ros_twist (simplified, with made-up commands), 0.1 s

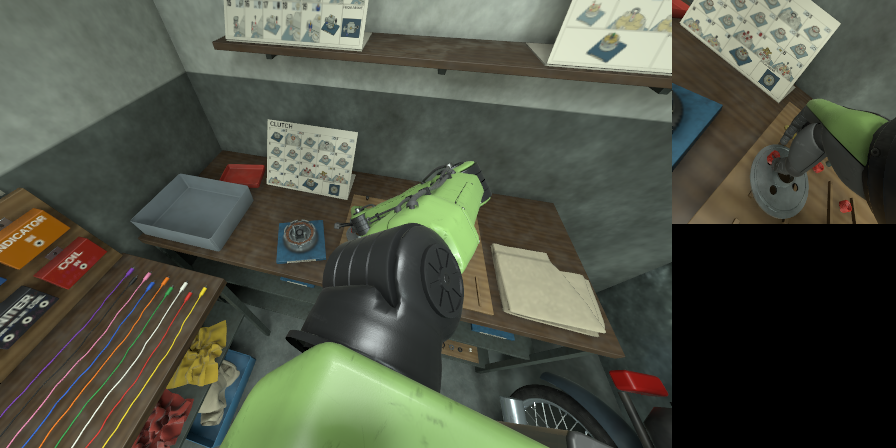R 237 -599 63, 8 -9 -99, 33 -94 11, 14, tips 15 27 125, 16 67 126, 6 43 74, -10 40 66. Base. Head -66 52. Camera 81 -69 777, 25 -56 -79, -91 -41 0

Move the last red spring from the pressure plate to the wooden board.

twist: {linear: {x: -0.002, y: 0.003, z: -0.021}, angular: {x: 0.05, y: 0.03, z: 0.00}}
gripper: {position: 0.014}
thumb: {thumb_x: 0.000, thumb_y: 0.000, thumb_z: 0.000}
index: {index_x: 0.000, index_y: 0.000, index_z: 0.000}
middle: {middle_x: 0.000, middle_y: 0.000, middle_z: 0.000}
ring: {ring_x: 0.000, ring_y: 0.000, ring_z: 0.000}
cmd_vel: {linear: {x: 0.000, y: 0.000}, angular: {z: 0.00}}
head: {pan: 0.00, tilt: 0.00}
